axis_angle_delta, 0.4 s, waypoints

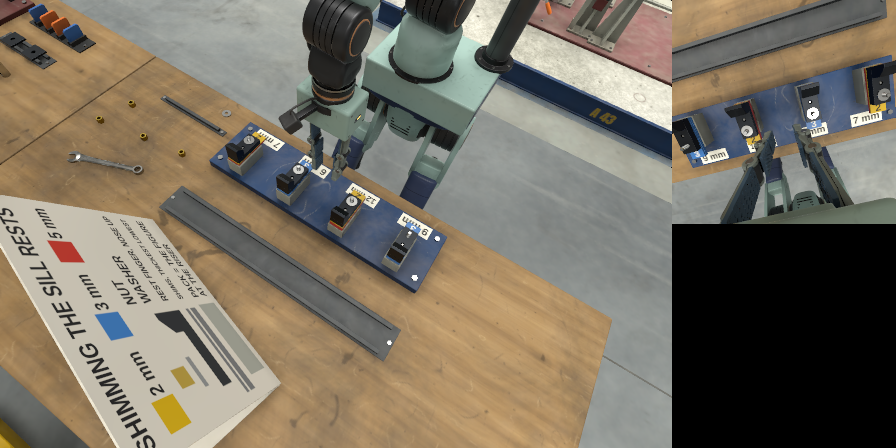R 382 -18 126, -1 1 -100, 0 -100 -1, 33. Base. Camera 752 194 689, -43 -20 -88, -55 83 8

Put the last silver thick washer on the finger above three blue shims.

position: -2.9 -15.8 -0.8; rotation: -0.89 0.46 0.03 0.6
base: 0.0 0.0 0.0
